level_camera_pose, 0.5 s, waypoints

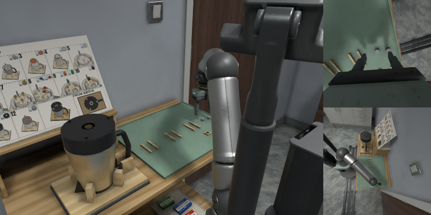R 197 562 1068, 0 100 0, 90 0 43, 64. Base. Camera 620, 0 45 89, 100 0 0
R549640517500600500590500543064 B500500500

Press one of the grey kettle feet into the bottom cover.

R549644517500600500590500543035
